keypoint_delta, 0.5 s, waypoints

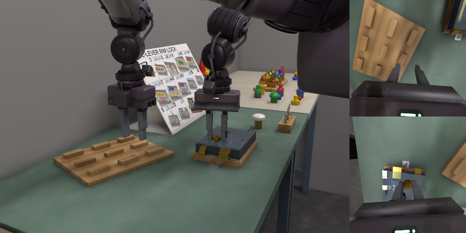R 103 292 815, -1 100 -1, -97 -1 26, 23. L -107 265 770, 1 100 0, 88 -1 -48, 39. Base. Camera 1208, -1 28 96, 100 2 0

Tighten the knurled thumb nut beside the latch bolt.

R500500500461499495539500512 L500500500 B500500500
